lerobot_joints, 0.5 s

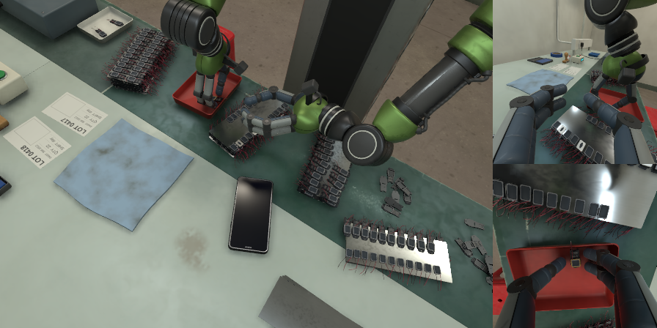R joints -7 -24 84 3 -99 -2, 174 -195 23, 2 7 -100, 99 13 2, 26, tips 0 -22 145, 12 21 147, -12 21 147. L joints -25 -15 55 93 -78 -43, 228 -65 113, 42 -89 -17, -91 -42 0, 24, tips 0 21 146, 12 -20 146, -12 -20 146. Torso joints 818. Camera 637 151 621, -49 -25 -84, -56 82 9
{"right_j1.pos": -6.8, "right_j2.pos": -23.7, "right_j3.pos": 83.7, "right_j4.pos": 2.7, "right_j5.pos": -98.6, "right_j6.pos": -2.4, "right_grip.pos": 20, "right_thumb_x.pos": 0.0, "right_thumb_y.pos": -21.8, "right_thumb_z.pos": 145.3, "right_index_x.pos": 11.5, "right_index_y.pos": 20.7, "right_index_z.pos": 146.9, "right_middle_x.pos": -11.5, "right_middle_y.pos": 21.1, "right_middle_z.pos": 146.7, "left_j1.pos": -25.4, "left_j2.pos": -14.7, "left_j3.pos": 54.7, "left_j4.pos": 92.8, "left_j5.pos": -77.9, "left_j6.pos": -43.1, "left_grip.pos": 19, "left_thumb_x.pos": 0.0, "left_thumb_y.pos": 21.5, "left_thumb_z.pos": 145.8, "left_index_x.pos": 11.5, "left_index_y.pos": -19.9, "left_index_z.pos": 146.5, "left_middle_x.pos": -11.5, "left_middle_y.pos": -19.9, "left_middle_z.pos": 146.5, "t1.pos": 817.7}

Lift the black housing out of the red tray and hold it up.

{"right_j1.pos": -6.5, "right_j2.pos": -23.4, "right_j3.pos": 82.9, "right_j4.pos": 2.6, "right_j5.pos": -98.2, "right_j6.pos": -2.8, "right_grip.pos": 20, "right_thumb_x.pos": 0.0, "right_thumb_y.pos": -21.8, "right_thumb_z.pos": 145.3, "right_index_x.pos": 11.5, "right_index_y.pos": 20.9, "right_index_z.pos": 146.5, "right_middle_x.pos": -11.5, "right_middle_y.pos": 20.9, "right_middle_z.pos": 146.5, "left_j1.pos": -25.4, "left_j2.pos": -14.8, "left_j3.pos": 54.8, "left_j4.pos": 92.8, "left_j5.pos": -77.9, "left_j6.pos": -43.0, "left_grip.pos": 19, "left_thumb_x.pos": 0.0, "left_thumb_y.pos": 21.6, "left_thumb_z.pos": 145.8, "left_index_x.pos": 11.5, "left_index_y.pos": -20.1, "left_index_z.pos": 146.4, "left_middle_x.pos": -11.5, "left_middle_y.pos": -20.1, "left_middle_z.pos": 146.4, "t1.pos": 817.7}
